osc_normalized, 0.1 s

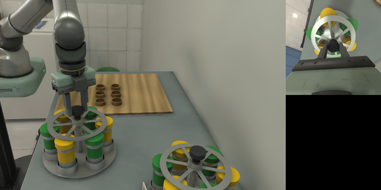R 379 -523 1015, 1 -1 -100, 84 55 0, 39. Base. Camera 469 -1188 1414, 14 87 -47, 99 -13 5

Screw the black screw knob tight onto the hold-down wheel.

[0.000, 0.000, 0.000, 0.000, 0.000, 0.090, 0.04, 0.000, 0.000, 0.000]
